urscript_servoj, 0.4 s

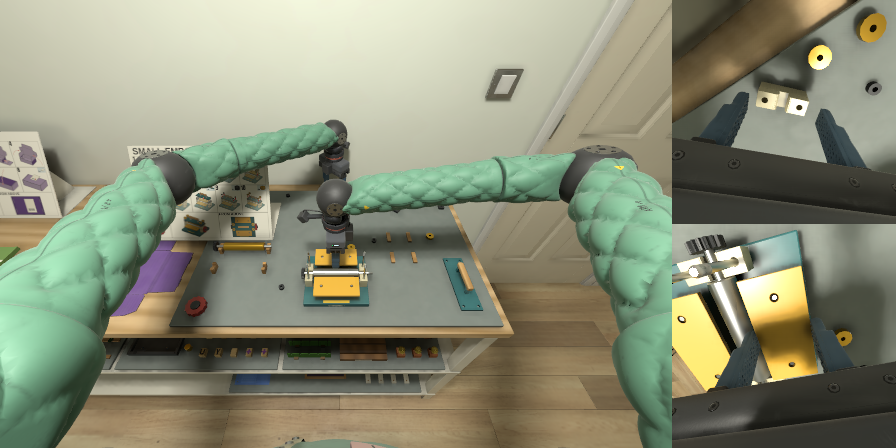R joints 83 31 -100 118 -103 81 -1, 608 0 78, 0 0 -100, 100 0 0, 55. L joints 79 17 -89 67 81 -83 5, 947 6 68, 0 0 -100, -70 -71 0, 72. Torso joints 703. Base. Camera 148 -1 664, 71 0 -71, 0 -100 0
servoj([1.4402, 0.5399, -1.7514, 2.0586, -1.7979, 1.4073, -0.0224]) # right
rq_move(128) # right
servoj([1.3761, 0.2938, -1.5607, 1.1609, 1.4054, -1.4440, 0.0956]) # left
rq_move(87) # left
set_torso([0.703])
set_base([0.000, 0.000, 0.0000])

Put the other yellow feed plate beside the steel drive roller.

servoj([1.4377, 0.5392, -1.7531, 2.0570, -1.8042, 1.4045, -0.0219]) # right
rq_move(160) # right
servoj([1.3729, 0.2928, -1.5614, 1.1579, 1.4035, -1.4410, 0.0940]) # left
set_base([0.000, 0.000, -0.0001])
